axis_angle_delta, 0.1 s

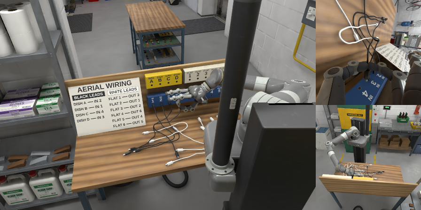R 547 264 106, -21 78 -60, -15 58 80, 0, tips 0 -13 159, 30 113 166, 0 8 161, -30 113 166. Base. Camera -558 301 944, 80 7 -59, 5 -100 -4

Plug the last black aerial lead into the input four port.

position: 2.0 0.0 -1.9; rotation: -0.65 -0.53 -0.54 0.6; thumb: 0.0 0.4 -0.3; index: 0.0 0.2 -0.1; middle: 0.0 -0.7 -0.4; ring: 0.0 0.1 -0.1
base: 0.0 0.0 0.0
